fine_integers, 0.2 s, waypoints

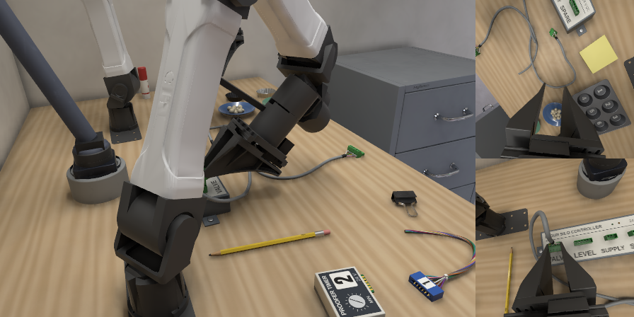R 170 -130 831, -69 0 -72, 1 100 -1, 20. L 265 145 909, 0 -27 -96, -73 65 -19, 32. Camera 59 -631 1103, 27 85 -45, 94 -33 -5
16965,-12984,83129,-102,-23757,80,1991,26499,14468,90922,12061,-27611,3810,3180

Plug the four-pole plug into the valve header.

17016,-12983,82984,-118,-23730,63,1008,26473,14461,90880,12097,-27603,3902,3181
